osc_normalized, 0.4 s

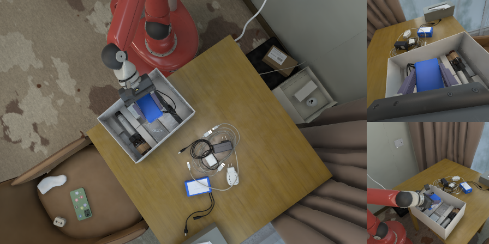R 404 -237 136, 79 -3 -62, -4 -100 0, 56. Camera 549 -211 1050, -6 5 -100, 57 82 1

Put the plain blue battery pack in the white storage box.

[0.214, 0.066, -0.293, 0.005, 0.040, -0.024, 0.17]
